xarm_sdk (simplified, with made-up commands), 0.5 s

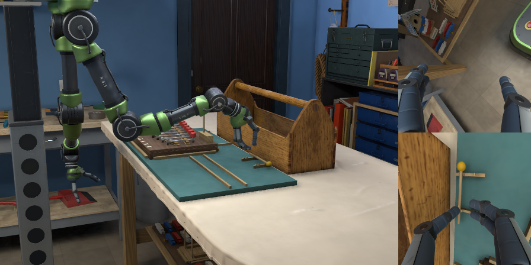R 693 -310 1046, 36 -8 -93, -93 -16 -34, 18, tips 0 -18 146, 12 17 147, -12 17 147. L 161 451 664, 54 2 -84, -74 -47 -49, 126, tips 0 75 145, 12 -74 147, -12 -74 147. Base. Camera -150 -1919 1528, 35 91 -23, 93 -36 0
right.set_servo_cartesian([693.3, -310.1, 1046.0, -159.9, -7.5, -83.0])
right.set_gripper_position(119)
right.move_thumb(0.0, -17.7, 145.8)
right.move_index(11.5, 17.0, 146.7)
right.move_middle(-11.5, 17.2, 146.6)
left.set_servo_cartesian([161.3, 451.0, 664.4, -150.0, -13.6, -65.4])
left.set_gripper_position(850)
left.move_thumb(0.0, 75.2, 145.4)
left.move_index(11.5, -74.1, 146.5)
left.move_middle(-11.5, -74.1, 146.5)
base.move(0.0, 0.0, 0.0)

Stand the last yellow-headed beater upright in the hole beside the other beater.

right.set_servo_cartesian([717.6, -337.6, 1018.8, -158.0, 0.1, -89.6])
right.move_thumb(0.0, -17.7, 145.9)
right.move_index(11.5, 17.7, 146.7)
right.move_middle(-11.5, 17.7, 146.6)
left.set_servo_cartesian([161.2, 450.9, 664.4, -150.0, -13.6, -65.4])
base.move(-0.1, 0.0, 0.0)
